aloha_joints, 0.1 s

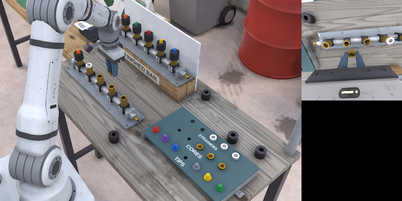R joints -37 27 103 0 50 32, 478 311 142, 0 0 -100, -7 100 0, 23. Torso joints 517. Base. Camera -29 -668 1048, 41 59 -70, 82 -58 -1
[-0.640, 0.473, 1.804, 0.002, 0.870, 0.566, 0.21, 0.517, 0.000, 0.000, 0.000]

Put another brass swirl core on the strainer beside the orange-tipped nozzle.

[-0.728, 0.511, 1.710, 0.002, 0.924, 0.663, 0.00, 0.517, 0.000, 0.000, 0.000]
